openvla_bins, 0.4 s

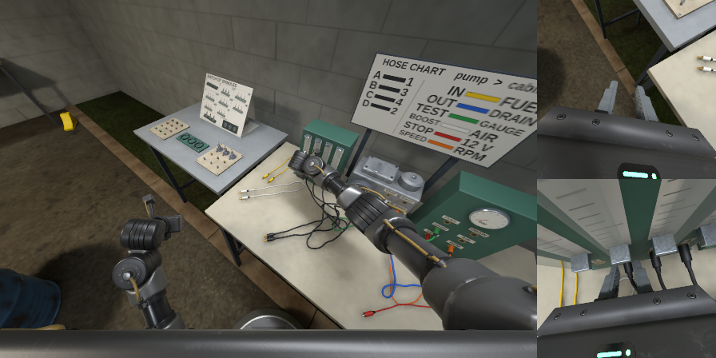R 196 -25 884, 36 19 91, 79 45 -41, 25. L -343 147 646, -18 6 98, 98 -8 18, 31. Base. Head 0 48. Camera 718, 0 -67 -74

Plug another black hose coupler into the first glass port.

112 120 87 128 129 129 59 128 128 128 128 128 128 73 128 128 128 128 128
